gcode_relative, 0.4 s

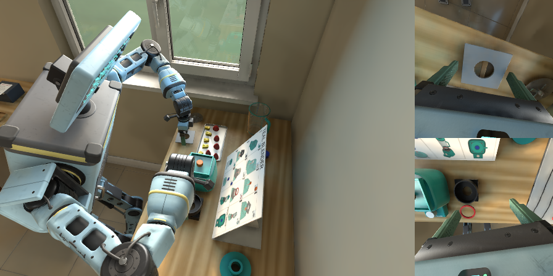R 400 -166 197, 0 0 -100, 0 -100 0, 110. L 388 316 27, 1 0 -100, 15 99 0, 110. Base. Camera 447 -607 1005, 4 68 -74, 100 -5 1

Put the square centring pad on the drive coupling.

T2 G91 G1 X-0.8 Y-0.1 Z-1.3 A0.0 B0.0 C0.0 S79.0
